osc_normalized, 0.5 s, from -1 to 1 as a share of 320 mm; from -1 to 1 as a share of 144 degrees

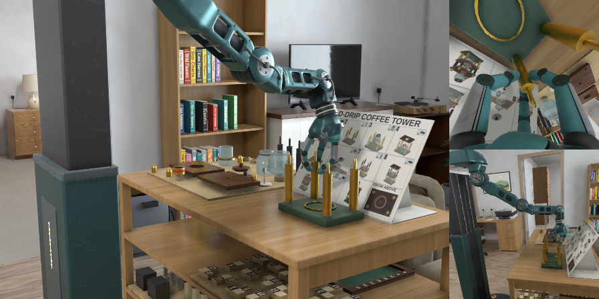R 608 99 939, -7 27 -96, -24 93 28, 19, tips 0 -18 152, 15 9 152, -15 9 152. Base. Camera -428 -1109 1273, 51 84 -18, 86 -52 -1

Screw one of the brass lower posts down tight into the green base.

[-0.001, 0.001, 0.001, 0.000, 0.000, -0.438, 0.95, 0.000, 0.007, -0.007, -0.010, -0.006, -0.010, 0.010, -0.003, -0.010, 0.000, 0.000, 0.000]
